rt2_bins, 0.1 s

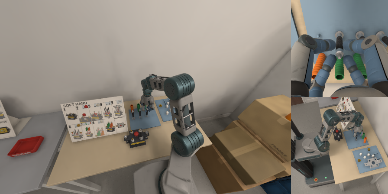R 570 40 114, 1 0 -100, 67 74 1, 29, tips 0 -23 157, 22 0 158, 0 24 157, -22 0 158. Base. Camera 23 149 747, 73 -13 -67, -17 -99 0

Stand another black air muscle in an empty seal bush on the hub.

0 128 128 128 128 128 128 220 128 129 128 127 128 128 128 127 128 129 128 128 128 128 128
